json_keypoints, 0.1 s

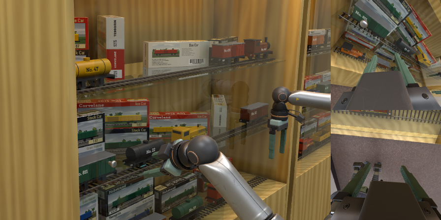R 484 -232 1090, 0 0 -100, 0 -100 0, 80. L 481 510 1242, 86 -27 -42, 10 -73 68, 45. Camera -251 1358 1647, 62 -75 -23, -77 -63 2
{"right": {"points": [484.0, -232.0, 1210.1, 484.1, -181.9, 1090.1, 484.0, -281.9, 1090.1]}, "left": {"points": [377.5, 542.8, 1292.5, 484.6, 486.4, 1264.0, 477.8, 533.8, 1219.5]}}

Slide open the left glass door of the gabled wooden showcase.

{"left": {"points": [382.1, 574.9, 1278.3, 494.8, 525.0, 1266.0, 491.2, 565.9, 1220.4]}}
